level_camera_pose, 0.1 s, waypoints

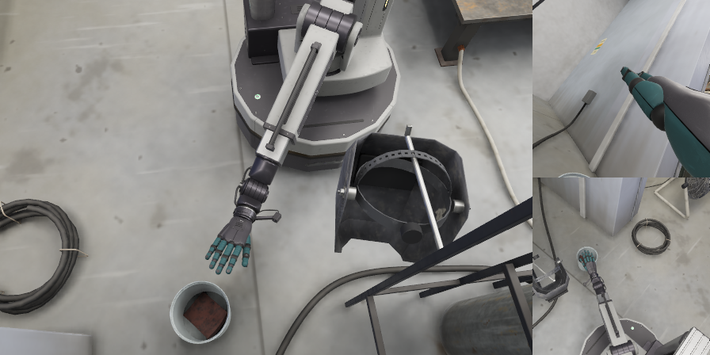R -81 1091 200, -23 48 -85, -21 -87 -44, 26, tips 55 104 75, 27 140 92, 4 150 97, -17 141 93, -39 120 82. Camera 1433, 1 92 39, 100 -1 0
R480773300477548415479413456026t500500500i500500500m500500500r500500500l500500500

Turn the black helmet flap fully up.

R486770303478529407487404473027t500501500
